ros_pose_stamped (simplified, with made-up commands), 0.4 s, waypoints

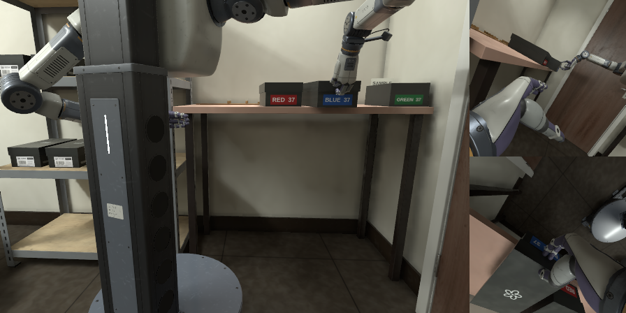R 518 -431 906, 85 36 -38, -36 -12 -92, 28, tips 16 25 124, 24 69 125, 6 69 125, -10 43 56, -22 42 51. L 238 123 764, -30 -93 -23, -87 36 -34, 96, tips 15 12 123, 21 -106 124, 4 -106 125, -13 -107 122, -28 -104 102. Base. Camera -587 -462 854, 90 37 -21, 38 -92 0
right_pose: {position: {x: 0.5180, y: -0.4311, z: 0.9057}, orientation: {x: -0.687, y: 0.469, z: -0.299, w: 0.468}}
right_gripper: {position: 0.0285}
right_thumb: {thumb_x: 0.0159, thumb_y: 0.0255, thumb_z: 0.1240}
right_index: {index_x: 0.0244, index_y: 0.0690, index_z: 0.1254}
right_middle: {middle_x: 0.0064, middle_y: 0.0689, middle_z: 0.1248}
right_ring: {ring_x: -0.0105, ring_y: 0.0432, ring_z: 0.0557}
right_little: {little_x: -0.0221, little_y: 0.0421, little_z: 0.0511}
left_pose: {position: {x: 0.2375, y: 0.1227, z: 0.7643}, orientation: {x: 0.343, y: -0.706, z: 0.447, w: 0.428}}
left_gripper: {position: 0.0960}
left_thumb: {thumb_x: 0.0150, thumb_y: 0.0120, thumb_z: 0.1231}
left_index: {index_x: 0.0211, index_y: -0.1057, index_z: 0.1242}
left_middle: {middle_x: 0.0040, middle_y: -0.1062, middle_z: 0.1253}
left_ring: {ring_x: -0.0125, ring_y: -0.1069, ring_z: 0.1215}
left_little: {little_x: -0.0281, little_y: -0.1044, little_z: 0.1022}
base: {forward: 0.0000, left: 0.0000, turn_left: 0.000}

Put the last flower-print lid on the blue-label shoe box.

right_pose: {position: {x: 0.5004, y: -0.4386, z: 0.9058}, orientation: {x: -0.687, y: 0.469, z: -0.298, w: 0.468}}
right_gripper: {position: 0.0137}
right_thumb: {thumb_x: 0.0230, thumb_y: 0.0677, thumb_z: 0.1039}
right_index: {index_x: 0.0212, index_y: 0.0453, index_z: 0.1172}
right_middle: {middle_x: 0.0054, middle_y: 0.0487, middle_z: 0.1154}
right_ring: {ring_x: -0.0102, ring_y: 0.0427, ring_z: 0.0558}
right_little: {little_x: -0.0217, little_y: 0.0421, little_z: 0.0513}
left_pose: {position: {x: 0.2373, y: 0.1225, z: 0.7644}, orientation: {x: 0.343, y: -0.707, z: 0.447, w: 0.428}}
